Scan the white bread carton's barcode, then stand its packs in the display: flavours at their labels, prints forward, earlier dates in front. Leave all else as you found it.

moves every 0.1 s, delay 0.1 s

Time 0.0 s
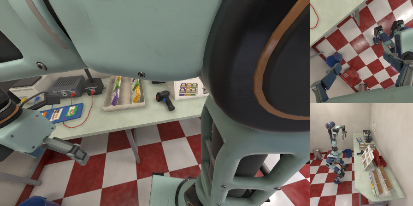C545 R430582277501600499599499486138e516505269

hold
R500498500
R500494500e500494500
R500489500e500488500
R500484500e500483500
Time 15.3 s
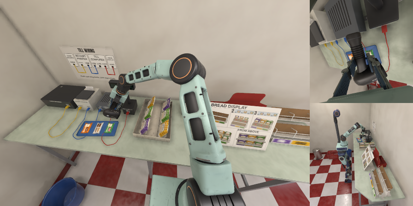C545 R425634378449586507585552487038e524539324

R550495499494528497500
R561498498494528497500e517470471
R566499498493527497500e517475472
R566500499492527496500e511478472
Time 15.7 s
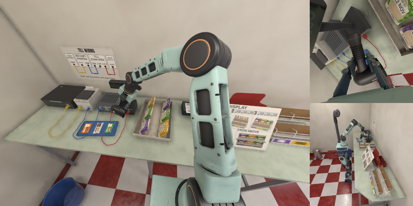C545 R446630377458589519573546450038e529524311

R565500498492528496500e508480473
R565500498493528496500
R566500498493528497500
R566500499493527497500
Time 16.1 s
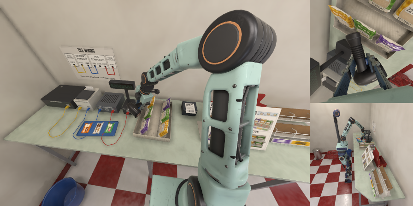C545 R475631376471592525546536419038e534515299

R565500498493527496500
R566500497493529496500
R564500494493531496500
R561500490492531496500
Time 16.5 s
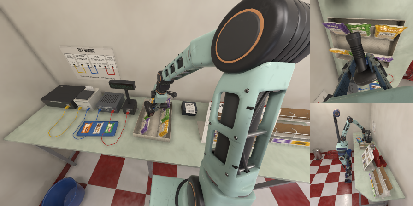C545 R503631375485596525509526404038e535511291

R557500484492530497500
R553499479494527499500
R552499470495526501500
R552499462495526503500
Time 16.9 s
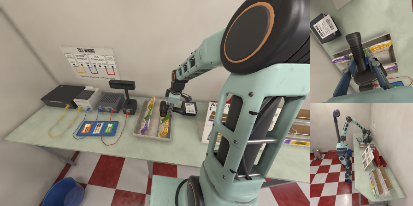C545 R528631368498598518466516407038e536509286

R548500456496527504500
R543500452495528505500
R539502452495529505500
R537507454495530505500
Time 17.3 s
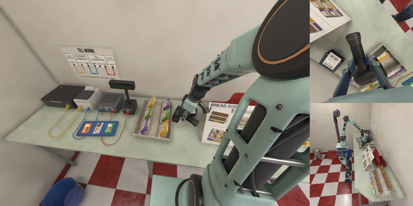C545 R549631350498599513431508428038e539505275

R529522462495531505500
R522537472496531506500
R513550484498529506500e523511533
R505553494499526505500
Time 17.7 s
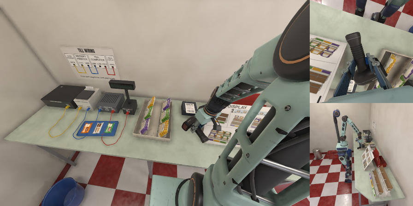C545 R563640333494599509406497467038e543505275

R500545498500521504500
R499534500500516503500
R499526500501509501500
R499522500501503500500
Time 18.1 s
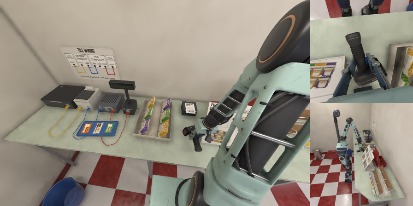C545 R564660331490599510401490500038e553512290

R499521500
R500520501
R500518501
R499516500501500500534
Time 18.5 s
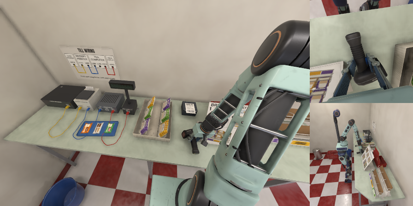C545 R564670332490599511401490503038e560518297

R499509500
R500502500
hold
hold
